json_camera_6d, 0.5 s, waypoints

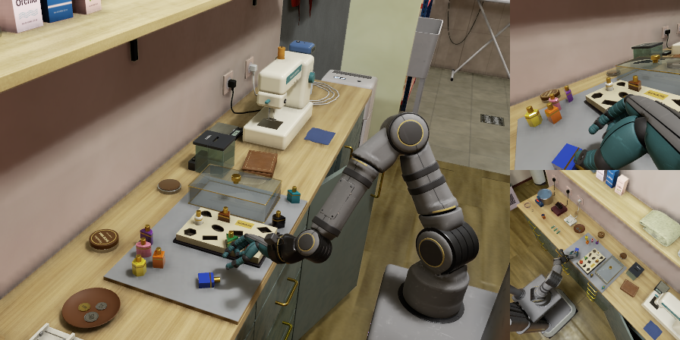R -62 211 1206, -83 56 6, -26 -48 84, 15, tips 13 20 105, 13 59 106, 5 37 62. Base. Camera 845, 6 -87 -48
{"arm": {"position": [-0.062, 0.211, 1.206], "rotation": [-0.494, -0.679, -0.543, -0.264, -0.478, 0.838], "gripper": 0.015, "thumb": [0.013, 0.020, 0.105], "index": [0.013, 0.059, 0.106], "middle": [0.005, 0.037, 0.062]}, "base": [0.000, 0.000, 0.000]}

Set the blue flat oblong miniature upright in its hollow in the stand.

{"arm": {"position": [-0.055, 0.231, 1.216], "rotation": [-0.478, -0.727, -0.493, -0.146, -0.488, 0.861], "gripper": 0.016, "thumb": [0.013, 0.020, 0.105], "index": [0.012, 0.058, 0.106], "middle": [0.005, 0.037, 0.062]}, "base": [0.000, 0.000, 0.000]}
